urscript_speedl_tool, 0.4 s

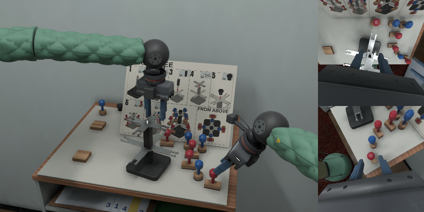R 177 625 782, -48 82 31, 54 0 84, 43. L -17 544 948, 0 100 0, 89 0 -45, 43. Camera 726, -1 48 88, 100 1 0

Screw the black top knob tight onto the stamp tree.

speedl(in_tool([0.000, 0.000, 0.000, 0.00, 0.00, 0.00]), a=5) # right
rq_move(155) # right
speedl(in_tool([-0.004, -0.080, -0.090, 0.01, 0.00, -0.14]), a=5) # left
rq_move(156) # left
